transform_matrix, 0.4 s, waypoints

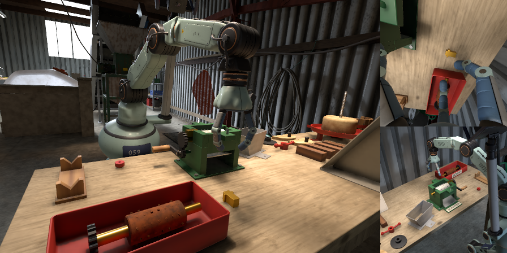R 616 92 161, -1 1 -100, 96 -27 -1, 100, tips 0 -110 128, 28 16 147, -28 16 147. Base. Camera 996 -246 314, -85 48 -22, 49 87 5
matrix: 0.275 0.962 -0.005 0.616 0.962 -0.275 0.007 0.092 0.005 -0.007 -1.000 0.161; gripper: 0.100; thumb: 0.000 -0.110 0.128; index: 0.028 0.016 0.147; middle: -0.028 0.016 0.147
base: 0.000 0.000 0.000

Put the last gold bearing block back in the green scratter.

matrix: 0.011 1.000 0.006 0.656 1.000 -0.011 0.000 0.094 0.000 0.006 -1.000 0.078; thumb: 0.000 -0.116 0.123; middle: -0.028 0.015 0.147
